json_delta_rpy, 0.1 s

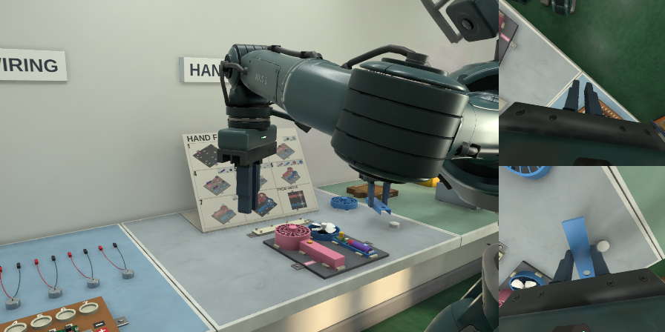R 270 -323 68, 0 0 -100, -87 -50 0, 31. L 380 328 233, 1 0 -100, 0 100 0, 12. Base. Camera 120 847 417, 44 -88 -21, -89 -45 1

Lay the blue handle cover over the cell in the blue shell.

{"right": {"position": {"x": 0.7, "y": 7.0, "z": 0.9}, "rotation": {"roll": -0.1, "pitch": 0.0, "yaw": 7.0}, "grip": 0.25}}
